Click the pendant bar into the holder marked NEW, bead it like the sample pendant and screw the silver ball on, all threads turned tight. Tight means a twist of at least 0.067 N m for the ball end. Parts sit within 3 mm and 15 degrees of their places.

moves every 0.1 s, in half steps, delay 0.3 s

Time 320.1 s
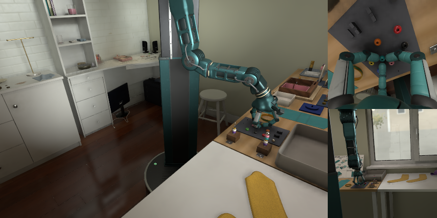C526 R603620437500600500405500531018t500483636i515509636m485509636e532549477

Rt500505500i496498500m504498500
Rt500505500m504498500
Rt500505500i496498500m504497500
Rt500504500i496498500m504497500
Rt500500499i499499499m501499499
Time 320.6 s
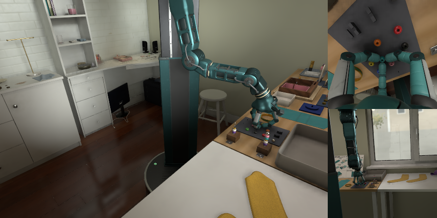C526 R603620436500600500405500531015t500485636i514508636m486508636e532549477

Rt500502497i496498496m504498496
Rt500504496i494496494m506496494
Rt500505496i493496494m507496494
Ri493496495
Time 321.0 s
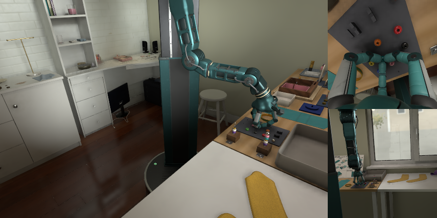C526 R603620436500600500405500531008t500489638i512507637m489507638e532549477

hold
Rt500505497
hold
R500496500
R495480497
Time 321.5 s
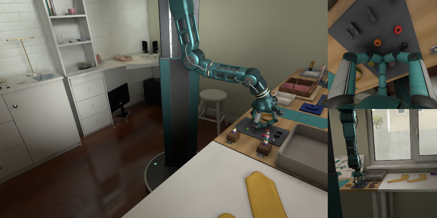C526 R603620437500600500405500531009t500488636i511507636m489507637e532549477

R485462493
R463450484
R442444475
R432440469
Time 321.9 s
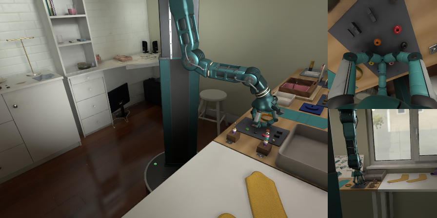C526 R603619436500600500405500531009t500488636i511507636m489507637e532549477

R429440467
R427442465
R427446465
R427466465
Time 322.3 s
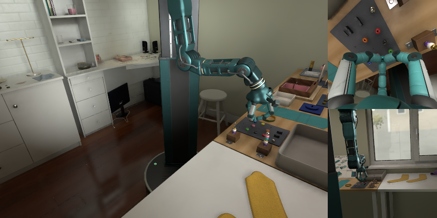C526 R592606431501600500405501531008t500488637i511507636m489506636e525550480

R428490464
R444516472
R464530482
R484524492
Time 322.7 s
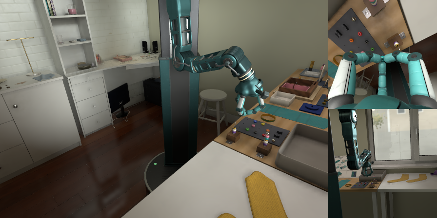C526 R576595424501600500405501531008t500488637i511507636m489506636e521550481

R497508498
hold
hold
hold
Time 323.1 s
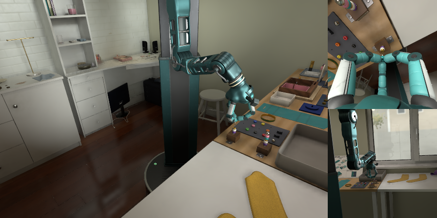C526 R568600419500600500405500531008t500488637i511507636m489506636e519550482

hold
hold
R500508500
R500516500
R500522500t500505496m506496496
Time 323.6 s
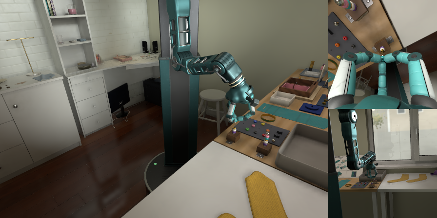C526 R568600419500600500405500531008t500488637i511507636m489506636e519550482

R500526500
R500526500
R500522500
R500514500
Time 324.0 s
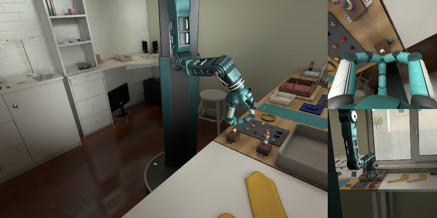C526 R568603419500600500405500531008t500488637i511507636m489506636e519550482

hold
hold
hold
Rt500504497i495497496m505497497
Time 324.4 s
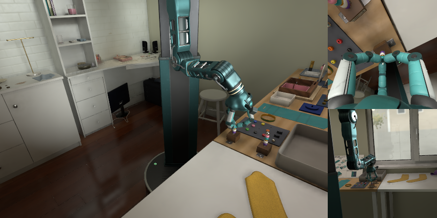C526 R568607419500600500405500531008t500488636i511507636m489506636e519550483

Rt500501499i498499499m502499499
Rt500499500i501500500m499500500
Rt500498500i501501500m499501500
Rt500498500i502501500m498501500
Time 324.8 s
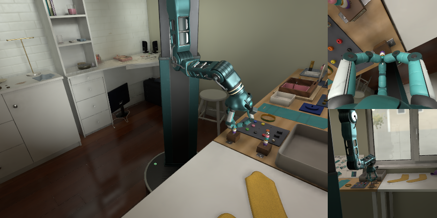C526 R568607419500600500405500531008t500488636i511507636m489506636e519550483

Rt500496500i503502500m497502500
hold
hold
hold
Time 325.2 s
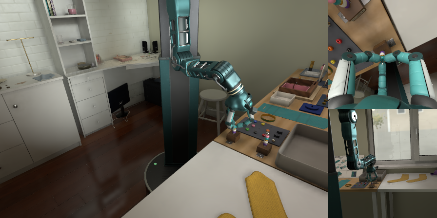C526 R568608419500600500405500531012t500486636i513507636m488507636e519551483

hold
R500472500t500499500
R503446502
R519446512
R535464523500498500500
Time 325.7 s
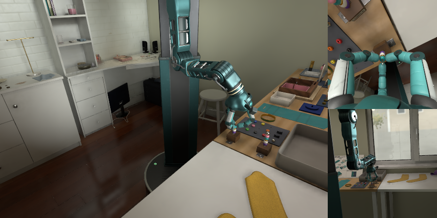C526 R568607419500600500405500531017t500483636i515508636m486508636e519550483

R551498532500496500500
R562528537
R565542539
R562544540500498500500
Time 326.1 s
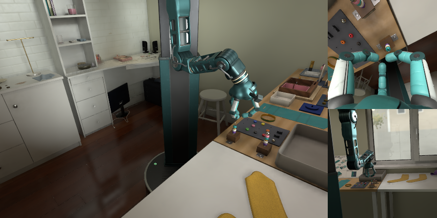C526 R572597422500600499405500530017t500483636i515509636m486508636e520550482

R560546540
R558544539
R552538533501498498500
R542530527
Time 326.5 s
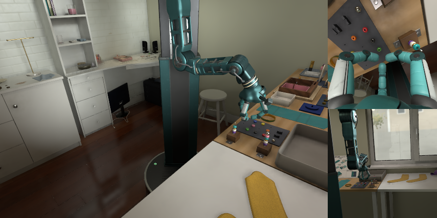C526 R585605430499600500404499529017t500483636i515509636m486508636e522550482

R524516515
hold
hold
hold
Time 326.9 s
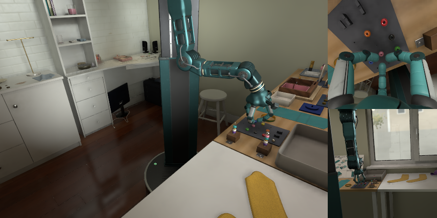C526 R597614438499600500404499527017t500482636i515509636m486508636e526550480

hold
hold
hold
R498516499
R498528499
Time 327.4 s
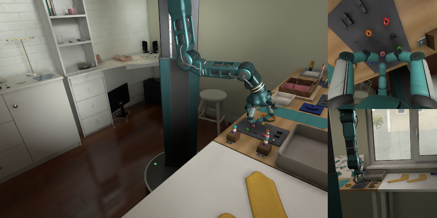C526 R597614438500600500404500528017t500483636i515509636m486508636e526550480

R498528499
R500520500
R500512500
R500506500
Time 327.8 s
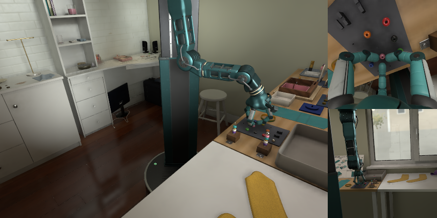C526 R597618438500600500404500528017t500482636i515509636m486508636e527550480

hold
hold
Rt500503500i498499500m502499500
Rt500505500i496498500m504498500
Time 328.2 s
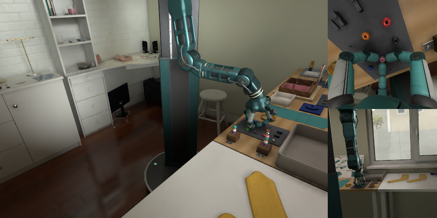C526 R597620438500600500404500528017t500483636i515509636m486508636e527550480

Rt500505500
Rt500504500i496498500m504498500
Rt500504500i496498500m504498500
Rt500500499i499499499m501499499
Rt500502497i496498496m504498496
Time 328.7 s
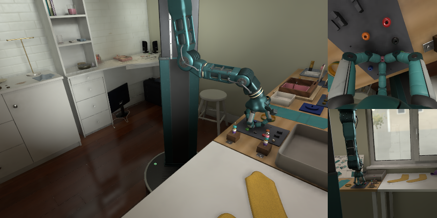C526 R597620438500600500404500528009t500487636i512507636m489507636e527550480

Rt500504496i494496494m506496494
Ri493496495m507496495
hold
hold
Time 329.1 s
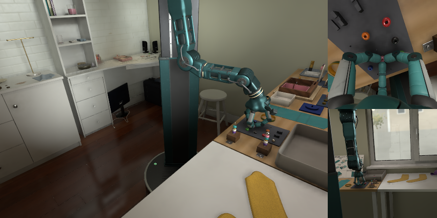C526 R597620438500600500404500528009t500488636i511507637m489506637e527550480

R500478500
R498458499
R492450497
R484450492
R465450477500500500500
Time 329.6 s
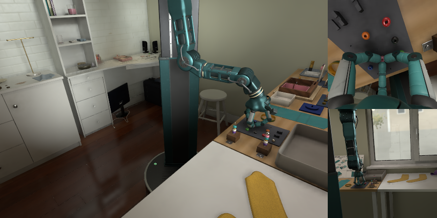C526 R597619438500600500404500528009t500488636i511507636m489506636e527550480

R443452463
R429460455
R426468453
R427480454
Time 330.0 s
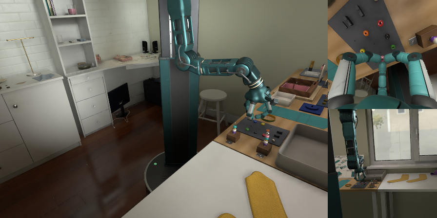C526 R593608436500600500404500528009t500488636i511507636m489506636e524550481

R433490457
R443496463
R454500471
R475500484
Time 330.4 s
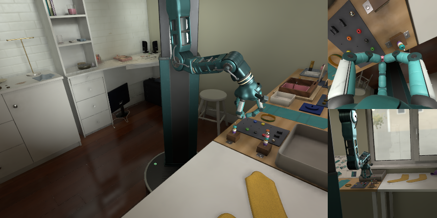C526 R577600426501600500404501528009t500488636i511507636m489506636e520550483

hold
hold
hold
hold
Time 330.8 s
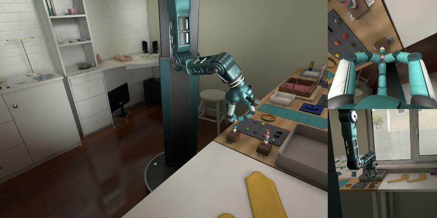C526 R568600420500600500404500528009t500488636i511507636m489506636e519550482

hold
hold
R501506498
R501514498
R501516498
